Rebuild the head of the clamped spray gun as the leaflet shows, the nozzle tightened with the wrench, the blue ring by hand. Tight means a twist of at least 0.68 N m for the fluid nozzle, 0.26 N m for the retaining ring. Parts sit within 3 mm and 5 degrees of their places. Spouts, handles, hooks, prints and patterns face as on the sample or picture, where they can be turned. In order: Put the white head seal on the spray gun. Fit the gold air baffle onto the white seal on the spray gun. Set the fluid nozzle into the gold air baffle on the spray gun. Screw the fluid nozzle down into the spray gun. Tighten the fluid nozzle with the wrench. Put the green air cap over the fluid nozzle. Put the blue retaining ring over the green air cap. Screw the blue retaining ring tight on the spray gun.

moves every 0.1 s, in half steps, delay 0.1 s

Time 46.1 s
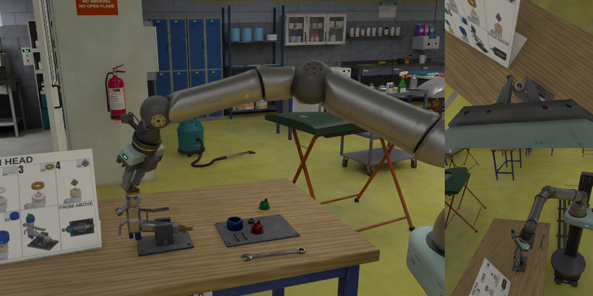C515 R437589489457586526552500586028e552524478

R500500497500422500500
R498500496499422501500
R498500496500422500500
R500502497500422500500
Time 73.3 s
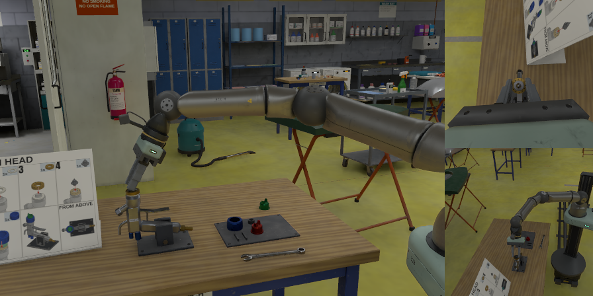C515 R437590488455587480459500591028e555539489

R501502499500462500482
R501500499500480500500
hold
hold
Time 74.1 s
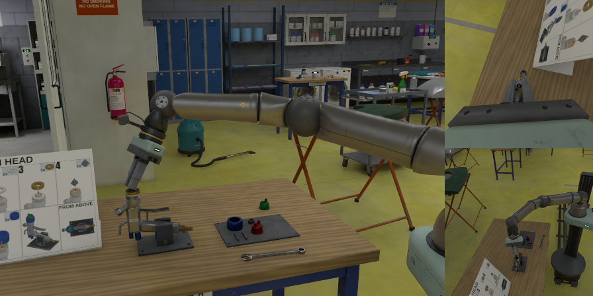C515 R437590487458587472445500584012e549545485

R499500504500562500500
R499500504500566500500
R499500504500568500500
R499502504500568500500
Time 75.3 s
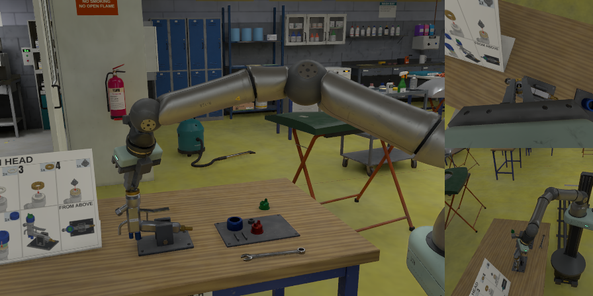C515 R438590490471586541581500559012e546523468

R501502501500566500500
R503502500500550500500
R501502499500532500500
R500502500499516501500
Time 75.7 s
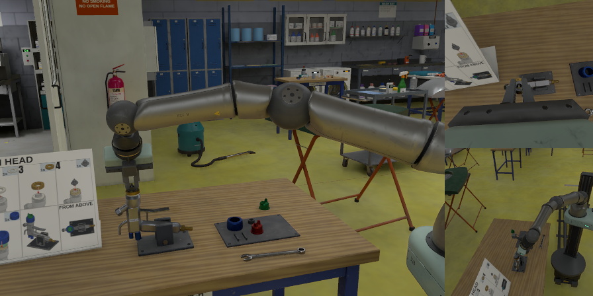C515 R439590490490586550598500519012e535534455

hold
hold
R499502499499500499500
hold
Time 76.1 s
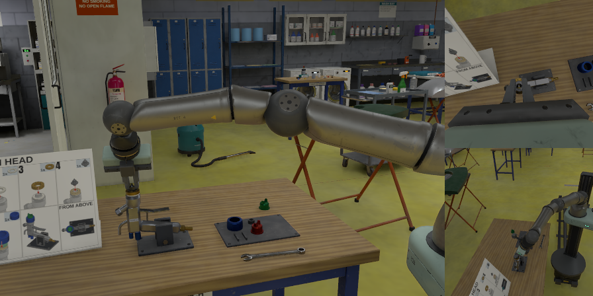C515 R439590490492586550599500515012e533537453

R499502499500500500516
hold
hold
hold
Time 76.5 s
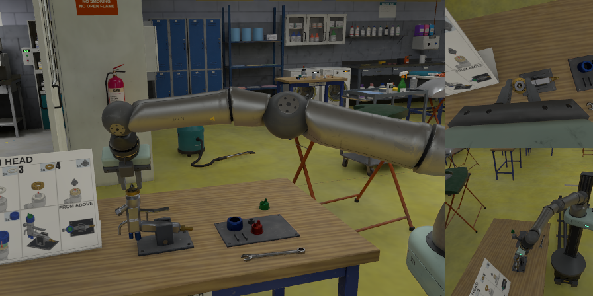C515 R438590490493587550599500515028e533538452

R500498500500490500500
R497498500500470500500
R499498501500450500500
R499500499500434500500
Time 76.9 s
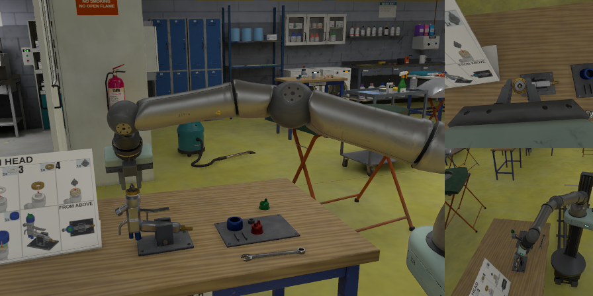C515 R438590490485586548595500530028e536533456

R497500497499424501500
R496500496497422500500e555474573
R496500496499424499500
R496500496500424500500
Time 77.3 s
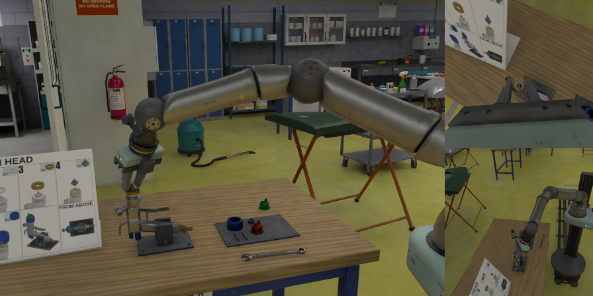C515 R438590489462587532564500577028e548523471

R498500496499422501500
R500500497499422501500
R498502496500422500500
R498500496499422499500
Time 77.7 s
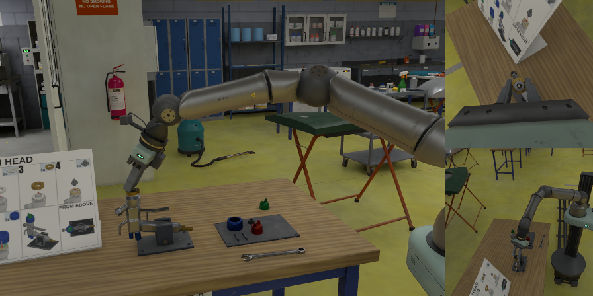C515 R437590488450587505510499600028e556527484

R500500497499422499500
R501502496500422500500
R501502496499432501500
R501502496499452501500
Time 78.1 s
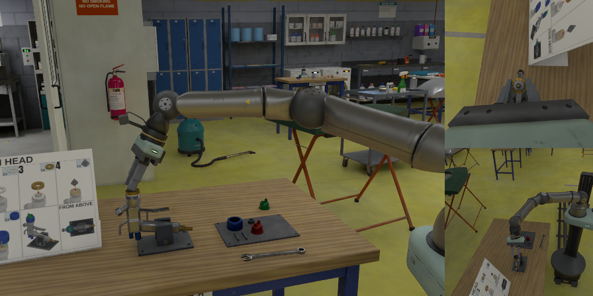C515 R437590487456587476453500588028e553541488

R501502499501472501482
hold
R500502500501498499500
hold
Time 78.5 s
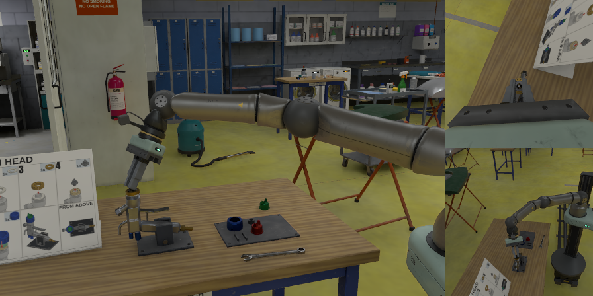C515 R438590487461586469438500578012e548546483

R499502501500510500500
R499502501500526500500
R497502503500544500500
R499502504500558500500
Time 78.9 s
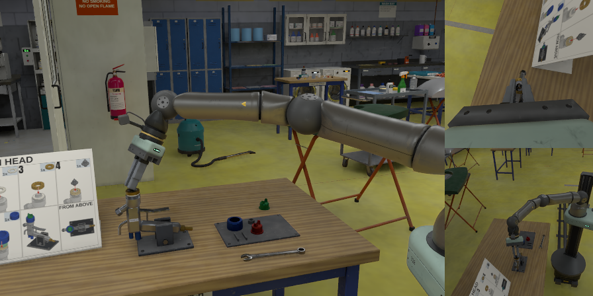C515 R437590487457587474449500586012e551544486

R499502504500566500500
R499502504501568499500
R499502504501568499500
R499502504499568499500
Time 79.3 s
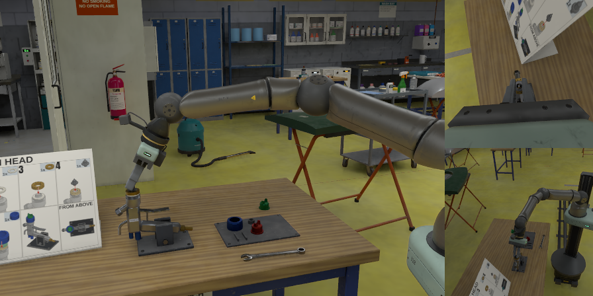C515 R437590488450587499497499600012e557533488

R502502504499568499500
R502502504500568500500
R502502504500568500500
R503502503499568499500
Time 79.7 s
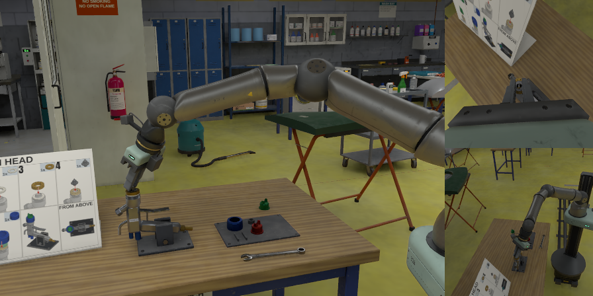C515 R437590489456586524547500588012e553523479

R503502503499568499500
R503502503500568500500
R503502503500568500500
R503502503500568500500
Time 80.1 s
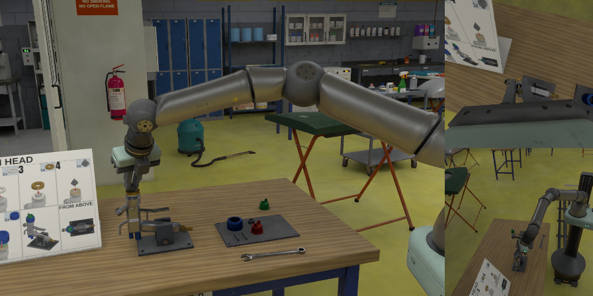C515 R438590490473586543585500553012e544524466

R503502500500558500500
R501502499500542500500
R500502500499524501500
R500502500499510501500
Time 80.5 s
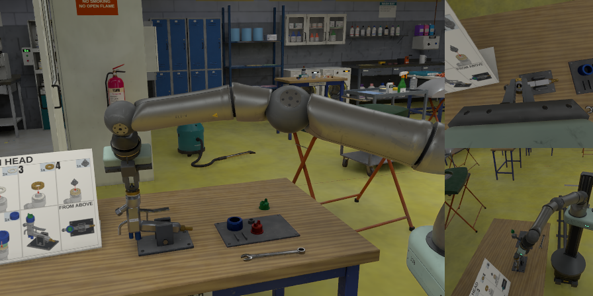C515 R439590490491586550598500519012e534535454

hold
hold
R499502499499500499516
hold
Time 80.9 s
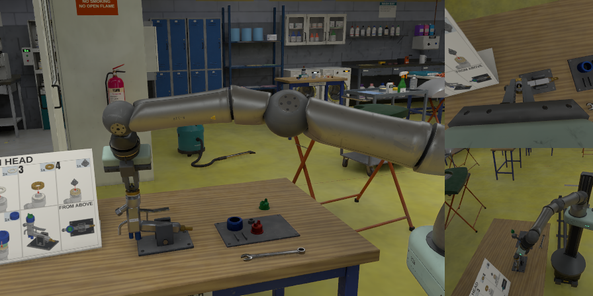C515 R439590490493586550599500515012e533537452

hold
hold
R500498500500496500500
R497500500500480500500
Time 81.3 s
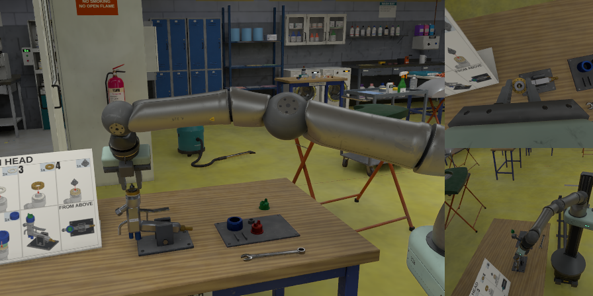C515 R439590490493587549599500515028e533539451

R499500501500460500500
R499500501499442501500
R497498497499428501500
R496498496500424500500e557462569
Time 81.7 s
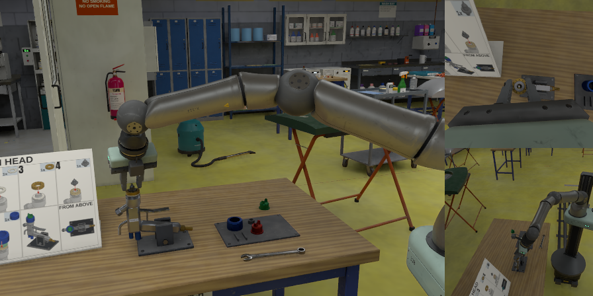C515 R438590490476587544588500548028e540528461

R496500496500422500500
R497500497499422501500
R498500496499422501500
R498502496499422499500
